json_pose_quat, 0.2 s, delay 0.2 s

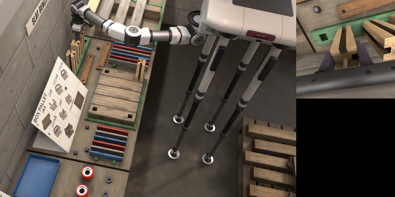R 905 12 165, 0 0 -100, 0 100 0, 44. Base. Camera 419 1386 1583, 0 -59 -81, -98 -17 12
{"arm": {"position": [0.905, 0.012, 0.165], "rotation": [0.001, 0.000, 1.000, 0.002], "gripper": 0.044}, "base": [0.000, 0.000, 0.000]}

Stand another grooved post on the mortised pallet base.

{"arm": {"position": [0.905, 0.012, 0.199], "gripper": 0.034}}
